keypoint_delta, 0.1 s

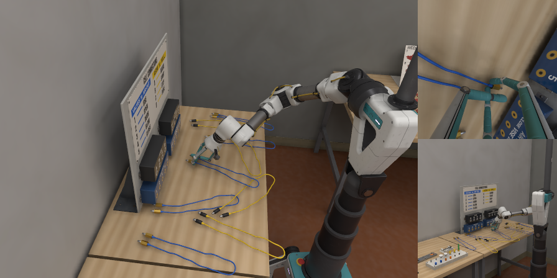R -28 1044 1165, -47 87 16, -82 -50 28, 32, tips 0 41 169, 11 6 199, -11 7 199. Base. Camera 1052, 2 61 79, 100 -3 0

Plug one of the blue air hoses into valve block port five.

R500500500495498502505504498t500500500i480489493m519488493 B500500500
